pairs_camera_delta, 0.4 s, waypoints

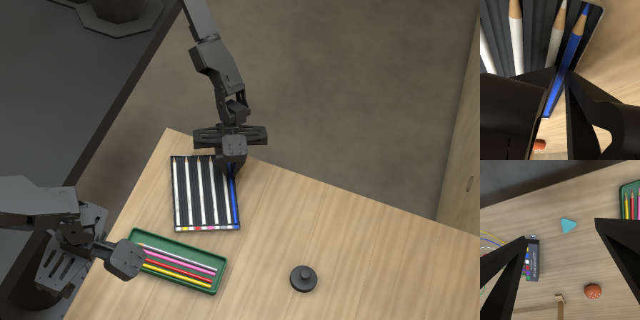R -263 183 1091, -13 59 80, 35 -73 59, 66. L -21 29 1446, 0 83 56, 99 -6 10, 10. Camera 1212, 11 -57 -81

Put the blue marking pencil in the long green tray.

R: position x=+0 y=+0 z=+0 | L: position x=+0 y=+1 z=-1 rotation rx=-0.1 ry=-0.1 rz=-0.1 grip=-5
